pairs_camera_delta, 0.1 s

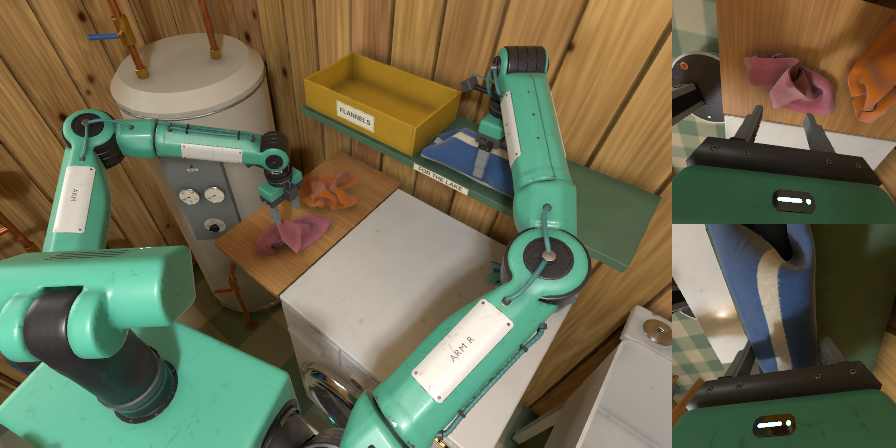R 331 -136 831, 4 67 74, 65 -58 49, 81. L -135 -33 1048, 4 66 75, 65 -59 48, 61. Base. Camera 899, -3 -66 -75

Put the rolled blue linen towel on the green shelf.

R: position x=+14 y=-13 z=+10 rotation rx=+0.1 ry=+0.2 rz=-0.2 grip=-5 | L: position x=+0 y=+0 z=+0 | base forward=+0 left=+0 turn_left=+0.0
